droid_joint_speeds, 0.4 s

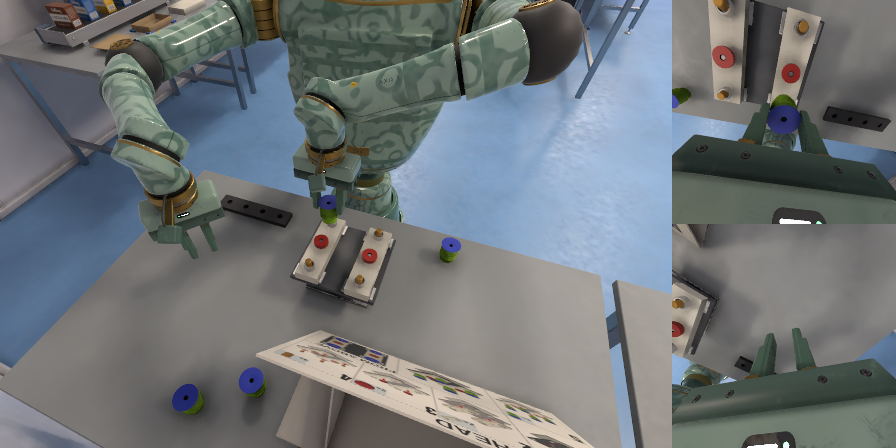R joints 92 32 -85 78 123 -112 42, 562 -198 178, 1 0 -100, 65 -76 0, 24. L joints 113 9 -111 101 127 -81 102, 405 -9 170, 0 -1 -100, -14 -99 1, 39. Torso joints 353. Base. Camera 855 129 655, -63 -17 -76, -24 97 -3

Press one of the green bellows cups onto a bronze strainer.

[0.00, 0.00, 0.00, 0.00, 0.00, 0.00, 0.00, 0.79, 0.01, 0.00, -0.02, 0.14, -0.07, 0.06, 0.12, 0.73, 0.000, 0.000, 0.000, 0.000]
